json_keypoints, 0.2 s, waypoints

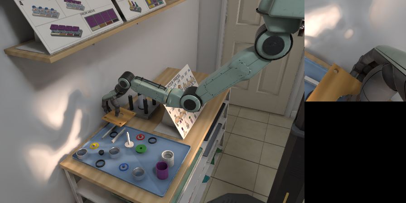R 802 181 126, 1 1 -100, 100 4 1, 40, tips 19 26 148, 31 85 150, 8 85 150, -13 52 68. Base. Camera -70 902 877, 53 -66 -53, -80 -59 -6
{"arm": {"points": [801.6, 179.8, 245.9, 772.6, 179.4, 125.7, 832.3, 181.7, 126.1], "thumb": [19.1, 26.0, 148.5], "index": [30.7, 84.7, 149.7], "middle": [7.8, 84.9, 149.7], "ring": [-13.4, 52.1, 67.6]}, "base": [0.0, 0.0, 0.000]}

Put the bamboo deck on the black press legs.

{"arm": {"points": [801.5, 141.3, 278.7, 778.6, 141.1, 158.8, 823.8, 141.3, 158.7], "thumb": [21.3, 44.3, 145.0], "index": [29.7, 74.9, 147.7], "middle": [7.4, 77.0, 147.4], "ring": [-13.4, 52.2, 67.6]}, "base": [-0.1, 0.0, 0.000]}
